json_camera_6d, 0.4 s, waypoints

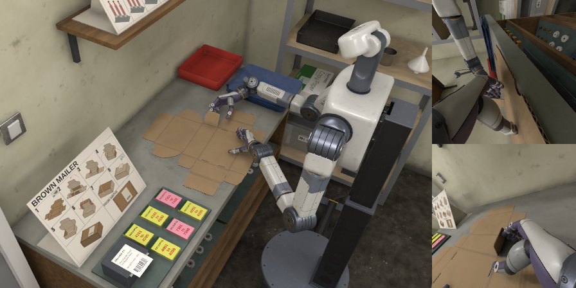R 18 -141 2016, -30 90 -30, -94 -24 23, 63, tips 14 7 125, 21 85 126, 4 86 125, -12 87 122, -28 89 109. L 90 -1 1928, -78 9 62, -43 65 -63, 90, tips 13 6 124, 20 -100 125, 4 -99 126, -12 -100 122, -28 -100 105. Base. Camera 1346, 5 -72 -69
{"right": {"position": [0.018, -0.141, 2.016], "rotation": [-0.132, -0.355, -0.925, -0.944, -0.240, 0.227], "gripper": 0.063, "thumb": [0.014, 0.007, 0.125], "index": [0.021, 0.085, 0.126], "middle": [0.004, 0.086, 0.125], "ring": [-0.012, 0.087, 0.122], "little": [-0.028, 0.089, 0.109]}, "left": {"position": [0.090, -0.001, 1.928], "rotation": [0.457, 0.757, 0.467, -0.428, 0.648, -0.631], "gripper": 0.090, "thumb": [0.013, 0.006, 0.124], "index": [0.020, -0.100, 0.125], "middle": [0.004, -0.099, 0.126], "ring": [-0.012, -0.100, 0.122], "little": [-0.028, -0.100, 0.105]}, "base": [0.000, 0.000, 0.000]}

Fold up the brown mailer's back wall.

{"right": {"position": [0.011, -0.140, 2.018], "rotation": [-0.291, -0.429, -0.855, -0.883, -0.225, 0.413], "gripper": 0.050, "thumb": [0.016, 0.020, 0.124], "index": [0.021, 0.079, 0.125], "middle": [0.004, 0.082, 0.125], "ring": [-0.012, 0.085, 0.122], "little": [-0.028, 0.087, 0.109]}, "left": {"position": [0.089, 0.019, 1.944], "rotation": [0.480, 0.770, 0.420, -0.427, 0.623, -0.655], "gripper": 0.075, "thumb": [0.035, -0.003, 0.125], "index": [0.037, -0.094, 0.126], "middle": [0.004, -0.099, 0.126], "ring": [-0.012, -0.100, 0.122], "little": [-0.028, -0.100, 0.105]}, "base": [0.000, 0.000, 0.000]}
